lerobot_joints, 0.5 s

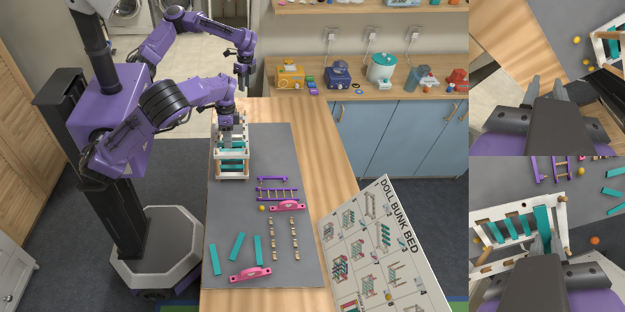R joints 138 6 56 104 -25 -87 99, 409 -23 178, 4 -23 -97, -2 -97 23, 19. L joints 133 63 52 106 -39 -105 27, 480 320 190, 0 -1 -100, -66 -75 1, 30. Torso joints 704. Base. Camera 434 -801 926, 0 69 -72, 100 -1 -1
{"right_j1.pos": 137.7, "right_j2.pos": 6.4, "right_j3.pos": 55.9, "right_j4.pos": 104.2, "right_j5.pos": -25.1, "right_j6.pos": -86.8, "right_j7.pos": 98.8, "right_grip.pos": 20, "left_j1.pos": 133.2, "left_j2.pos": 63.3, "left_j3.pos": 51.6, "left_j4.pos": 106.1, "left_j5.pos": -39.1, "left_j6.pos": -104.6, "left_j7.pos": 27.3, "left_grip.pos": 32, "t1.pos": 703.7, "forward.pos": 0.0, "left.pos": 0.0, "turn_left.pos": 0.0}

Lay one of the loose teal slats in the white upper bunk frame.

{"right_j1.pos": 135.3, "right_j2.pos": 12.8, "right_j3.pos": 56.5, "right_j4.pos": 106.7, "right_j5.pos": -27.3, "right_j6.pos": -81.1, "right_j7.pos": 94.5, "right_grip.pos": 0, "left_j1.pos": 133.3, "left_j2.pos": 63.2, "left_j3.pos": 51.6, "left_j4.pos": 106.1, "left_j5.pos": -39.1, "left_j6.pos": -104.6, "left_j7.pos": 27.5, "left_grip.pos": 32, "t1.pos": 703.7, "forward.pos": 0.0, "left.pos": 0.0, "turn_left.pos": 0.0}
